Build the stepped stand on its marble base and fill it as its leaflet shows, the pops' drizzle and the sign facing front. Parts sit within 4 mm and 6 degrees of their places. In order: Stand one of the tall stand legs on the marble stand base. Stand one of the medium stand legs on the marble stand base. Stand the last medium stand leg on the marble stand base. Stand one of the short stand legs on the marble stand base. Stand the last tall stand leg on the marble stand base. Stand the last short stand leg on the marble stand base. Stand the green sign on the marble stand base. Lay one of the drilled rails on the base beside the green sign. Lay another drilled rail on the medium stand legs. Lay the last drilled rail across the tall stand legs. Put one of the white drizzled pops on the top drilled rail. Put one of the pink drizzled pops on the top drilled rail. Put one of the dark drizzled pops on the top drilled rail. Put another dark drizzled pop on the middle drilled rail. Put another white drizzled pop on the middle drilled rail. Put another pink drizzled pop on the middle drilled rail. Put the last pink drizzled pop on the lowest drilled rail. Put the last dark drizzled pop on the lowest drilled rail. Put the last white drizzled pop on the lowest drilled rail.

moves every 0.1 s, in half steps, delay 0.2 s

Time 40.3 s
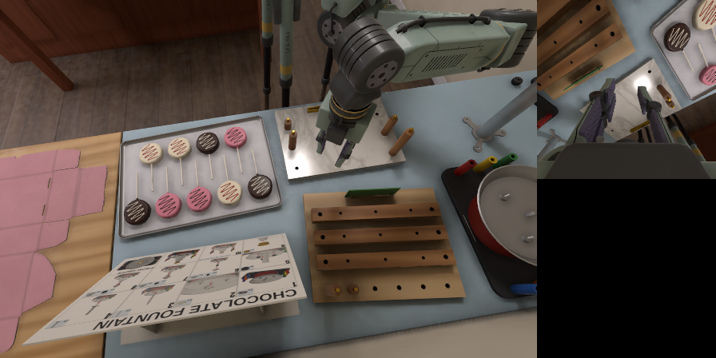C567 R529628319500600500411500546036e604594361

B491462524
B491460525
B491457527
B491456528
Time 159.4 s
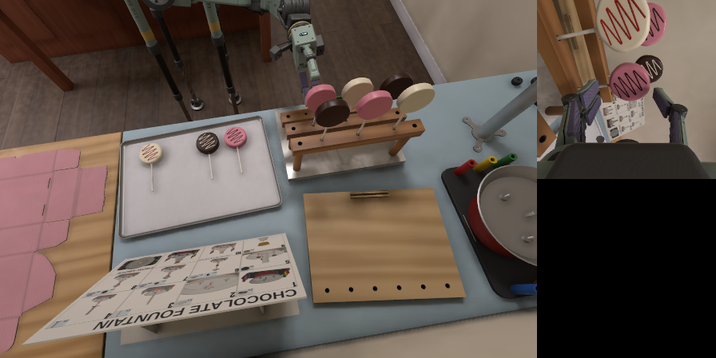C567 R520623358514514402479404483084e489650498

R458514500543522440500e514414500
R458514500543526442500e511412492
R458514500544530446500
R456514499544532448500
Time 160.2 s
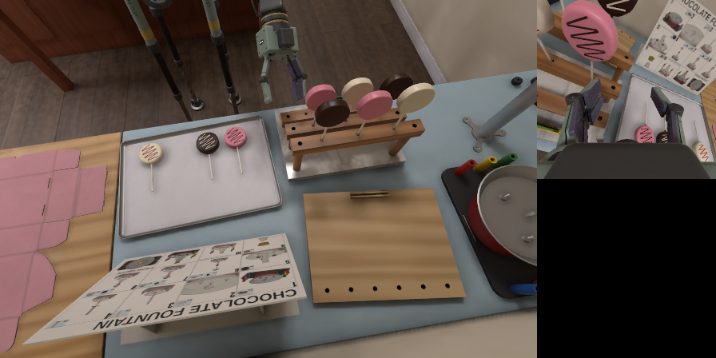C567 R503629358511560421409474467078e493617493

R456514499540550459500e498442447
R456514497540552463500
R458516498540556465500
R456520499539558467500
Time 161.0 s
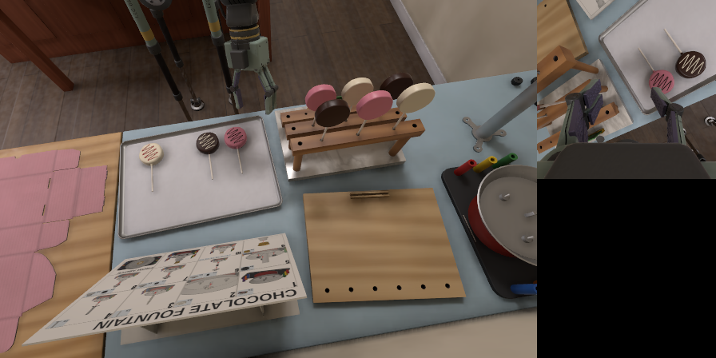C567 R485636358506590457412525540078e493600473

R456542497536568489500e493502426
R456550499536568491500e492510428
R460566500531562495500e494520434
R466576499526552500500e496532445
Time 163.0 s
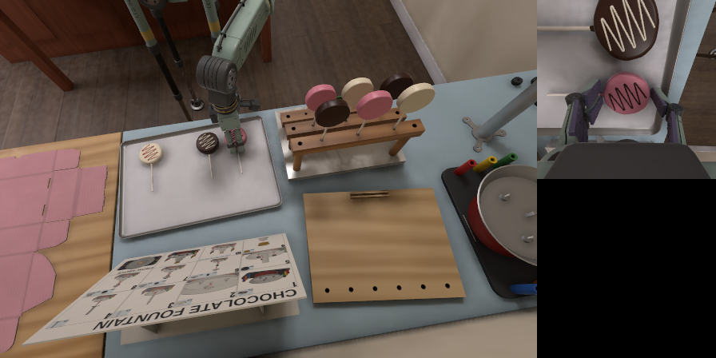C567 R468671358500600500480500598078e491611445

hold
hold
hold
hold
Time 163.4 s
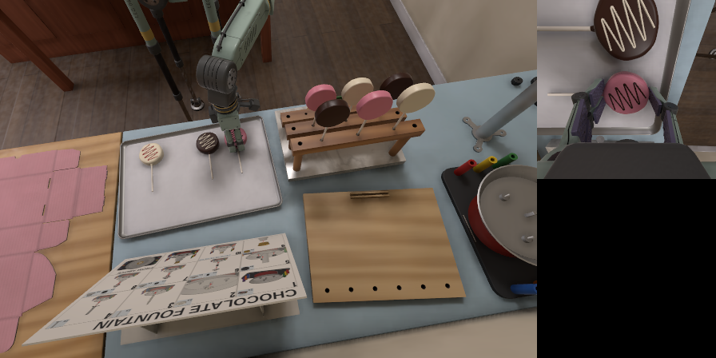C567 R468671357500600500480500598067e491611445

hold
R500484500498498500500e499486506
R502466500496492499500e499476510
R506450501488476498500e500472524
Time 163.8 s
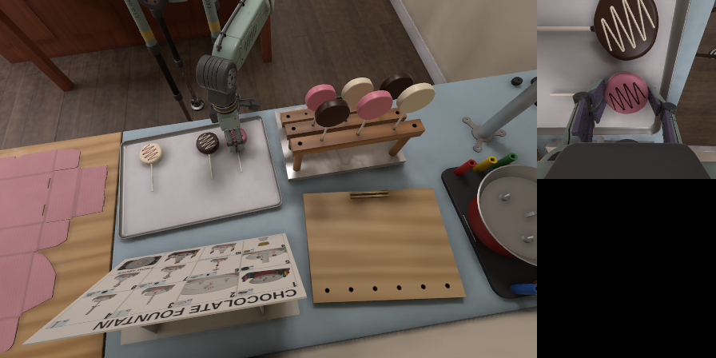C567 R468670358500600500480500598066e491610445

R510444499480460499500e504476539
R522440501473448502500e508478558
R532440505469440505500e508480568
R544444506466436509500e509488578
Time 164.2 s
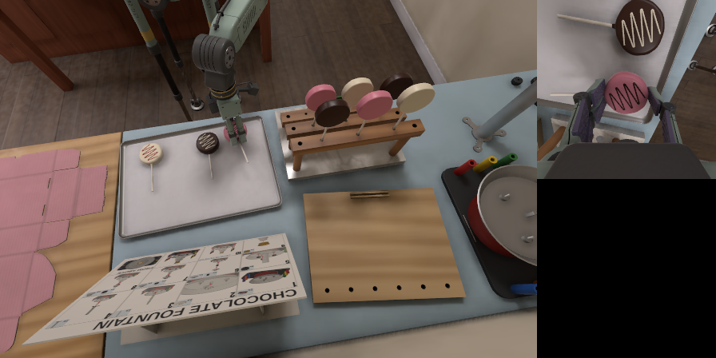C567 R470658358502599487455512589065e492604453

R549450507466438513500e507496578
R557456509465438517500
R563458509465438519500
R565462512464442523500
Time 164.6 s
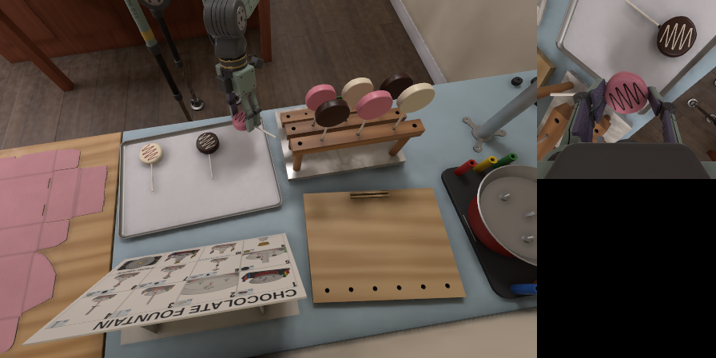C567 R481648359505593464420525554065e493603469

R569464512464442527500e501530577
R573468513463444531500e498532570
R575470513463448531500e497540564
R579472514460450535500e495550560
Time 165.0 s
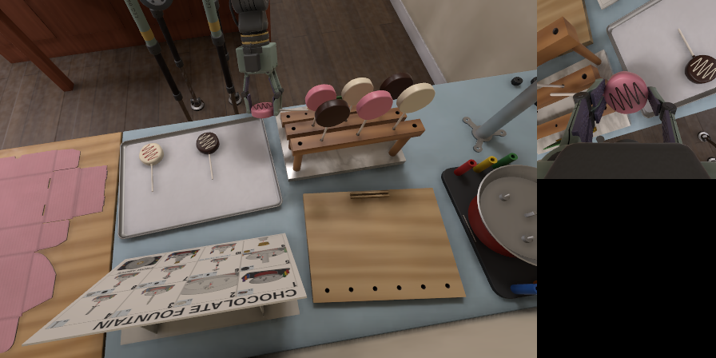C567 R495640362508582444402515509065e494609485

R581474514460450539500
R583476514462454541500
R586478517461456545500e494566538
R586478517459460546500e491562531
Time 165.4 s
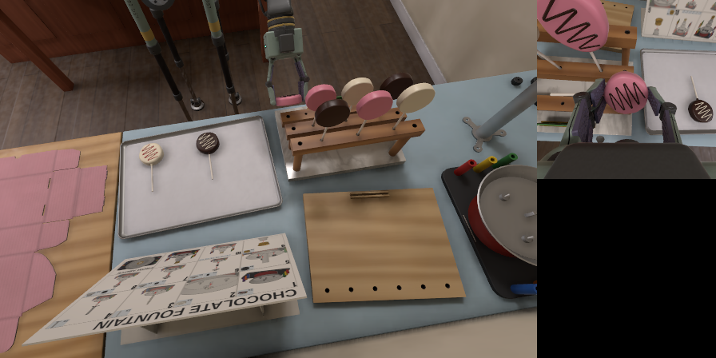C567 R512634365511566426405485473065e493621495

R584478517459464546500e491564523
R586480517460468551500e493568509
R586480517460470553500e491564505
R588480517458472554500e493562495
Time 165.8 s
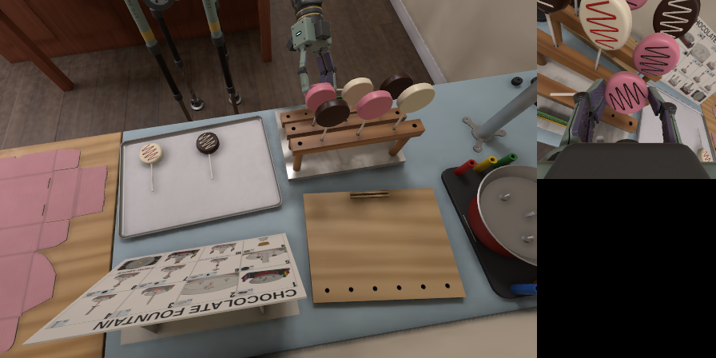C567 R530630368512547412427444460065e491634500

R588478517458476554500e494558487
R588480517459480557500
R584482517459484557500
R581484516460488555500
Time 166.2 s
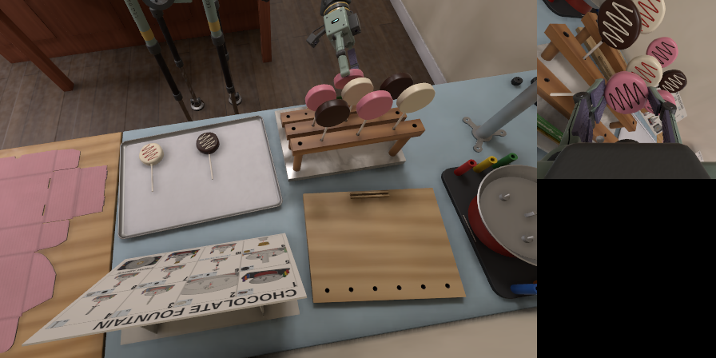C567 R549625372513524404463411472066e490646497

R573490515464492549500
R557496511472494538500e500520472
R535500507482496524500
R516504504492498511500
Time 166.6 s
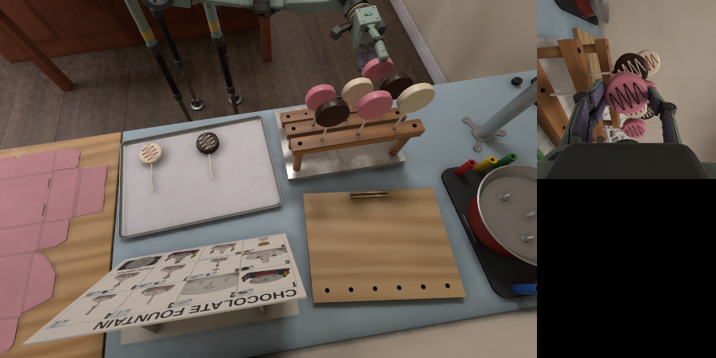C567 R564623375514504401499400496066e490654489

R506510501497500504500
hold
R500504500
hold
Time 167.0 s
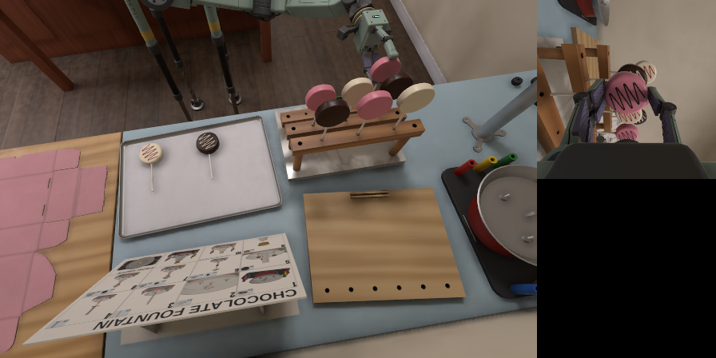C567 R566625375515501401505400499066e490655487

hold
R498504500500498500500
R496508501500498498500
R498512502
R500512502
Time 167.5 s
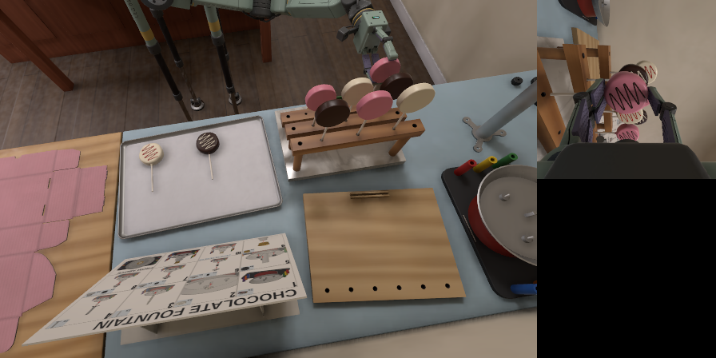C567 R566625375516501401504400499066e489656488

R500514500
R500512500
R500508500
hold
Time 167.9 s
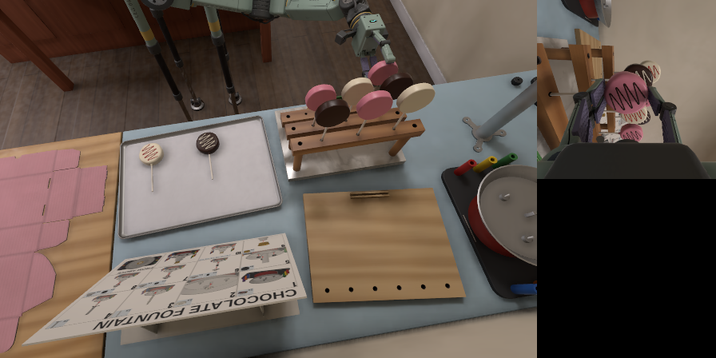C567 R566628375516501401504400499066e489658488

hold
R498508500
R498514500
R498516500
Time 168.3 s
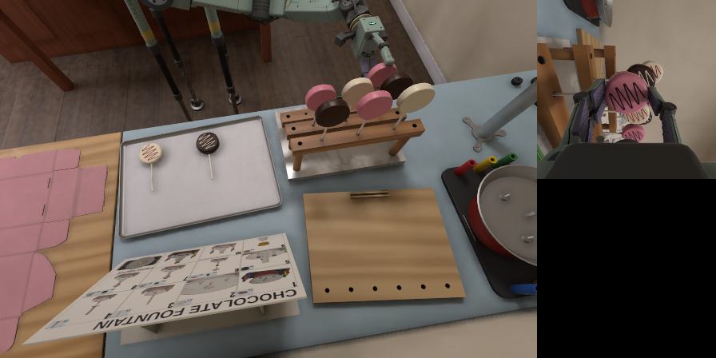C567 R566629375516501401504400499066e488659488

R500512500
hold
R500502500
hold
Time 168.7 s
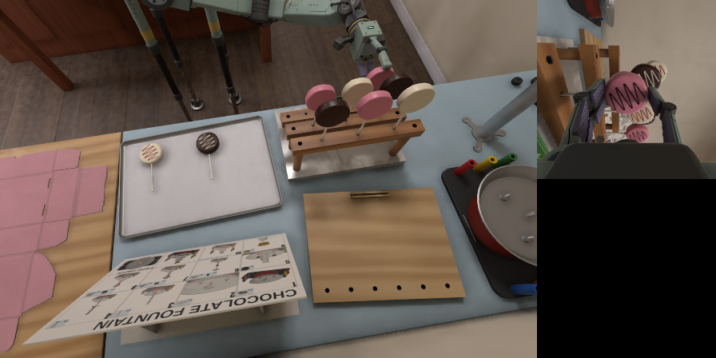C567 R566632375516501401504400499066e488660488

hold
R500500500500500500519
hold
hold
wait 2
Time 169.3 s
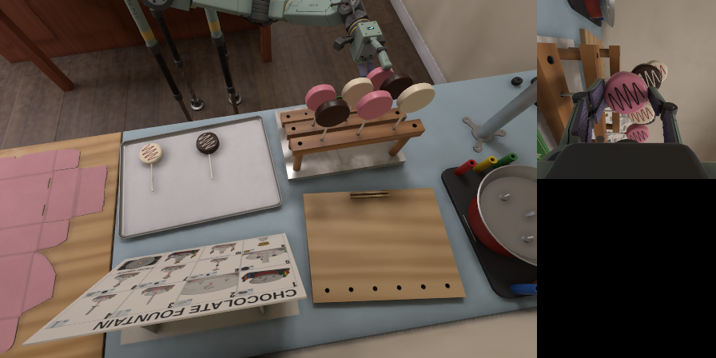C567 R566632375516501401503400499074e488660488

hold
hold
hold
R499500506
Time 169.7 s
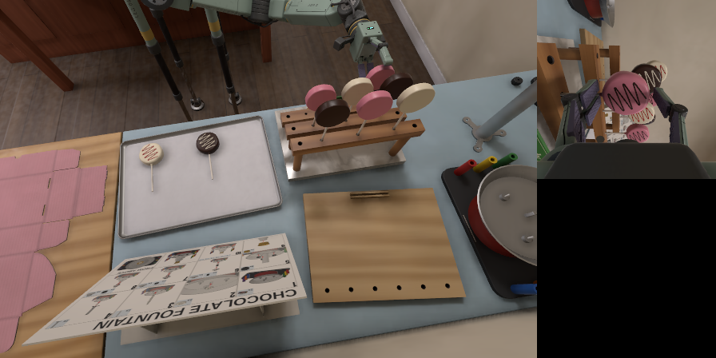C567 R566632375516501401503400499085e488660488

R500500516
R498500528
R495500536502500498500
R487502532510500487500e493496535
R478506525518502474500e494486540
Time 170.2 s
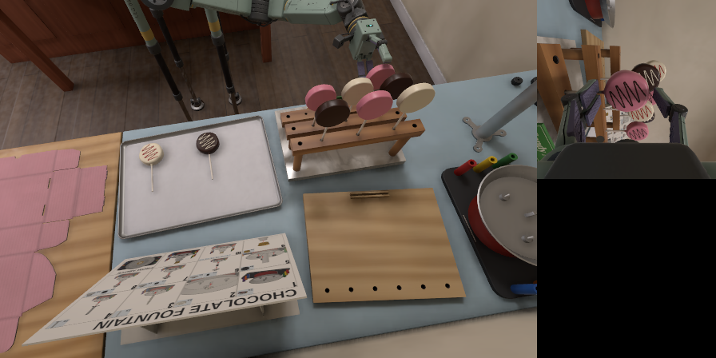C567 R565632380516501401503400499085e486662491

R459508516528506460500
R440512507538508449500
R428516497541512443500
R420518492543516442494e500458540
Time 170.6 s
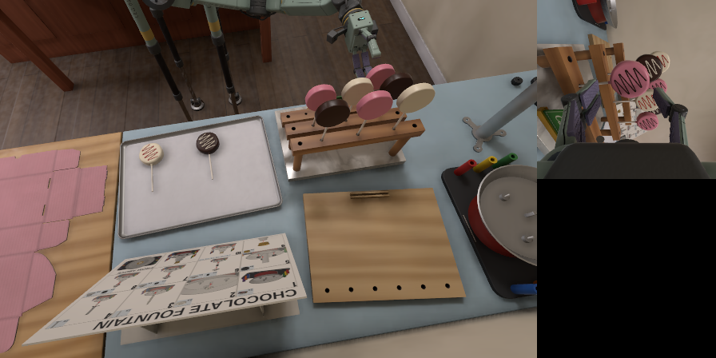C567 R559633384515514402481403484085e485658500

R417520486545520442500e503448535
R416518483543524444500e506444525
R412520479542530446500e510442512
R410522477544532448500e514440502
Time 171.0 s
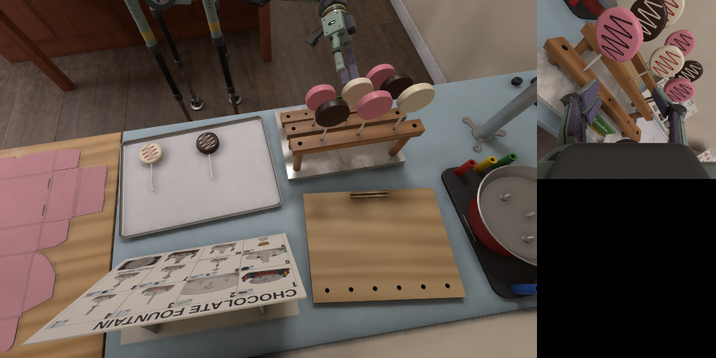C567 R542637382515537408440429462079e485649508

R409520472544536450500e518434490
R405520472544540452500e519430481
R407520472541542456500e521428467
R407520472541546458500e522426459
